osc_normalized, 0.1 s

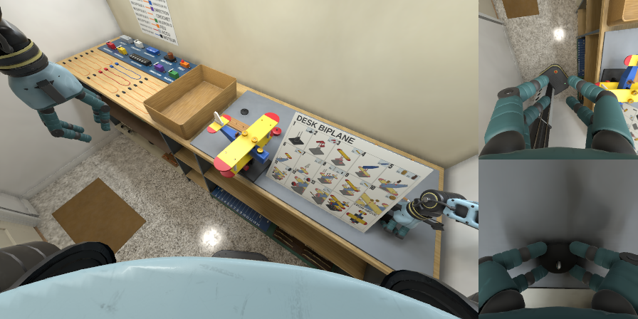R 321 -557 5, -1 -1 -100, -88 47 0, 26, tips 19 -21 108, 19 22 109, -19 22 109, -19 -22 109. L 359 355 417, 0 0 -100, 80 -60 0, 26, tips 19 21 131, 19 -21 131, -19 -21 131, -19 21 131. Base. Head 5 57. Camera 122 5 693, 54 4 -84, 8 -100 0

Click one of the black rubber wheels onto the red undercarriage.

[-0.001, 0.003, 0.083, 0.000, 0.000, 0.000, 0.80, 0.000, 0.000, 0.000, 0.000, 0.000, 0.000, 0.000, 0.000, 0.000, 0.000, 0.000, 0.000, 0.017, -0.036, -0.008, -0.055, 0.011, 0.070, 0.38, 0.000, 0.038, 0.000, 0.000, -0.039, 0.000, 0.000, -0.043, 0.000, 0.000, 0.046, 0.001, 0.000, 0.000, 0.000, 0.000, 0.000]
